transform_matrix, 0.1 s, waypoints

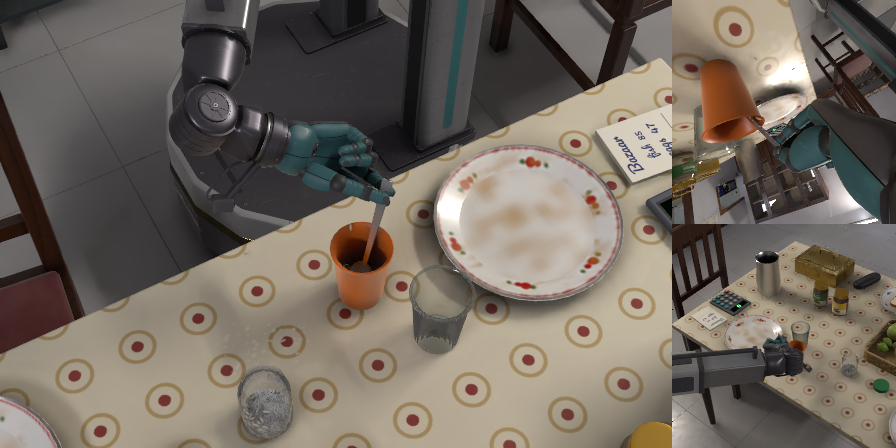R 250 658 146, -49 87 -5, -64 -40 -65, 0, tips 15 43 122, 22 56 121, 7 52 122, -8 29 64, -17 31 57. Camera 671 1319 1243, -27 -49 -83, -88 48 0
matrix: 0.588 -0.641 -0.493 0.250 0.289 -0.404 0.868 0.658 -0.756 -0.653 -0.052 0.146; gripper: 0.000; thumb: 0.015 0.043 0.122; index: 0.022 0.056 0.121; middle: 0.007 0.052 0.122; ring: -0.008 0.029 0.064; little: -0.017 0.031 0.057

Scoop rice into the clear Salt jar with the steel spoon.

matrix: 0.584 -0.646 -0.492 0.249 0.287 -0.402 0.869 0.657 -0.760 -0.649 -0.049 0.147; thumb: 0.021 0.084 0.092; index: 0.020 0.041 0.116; middle: 0.003 0.028 0.106; ring: -0.008 0.028 0.063; little: -0.016 0.031 0.058
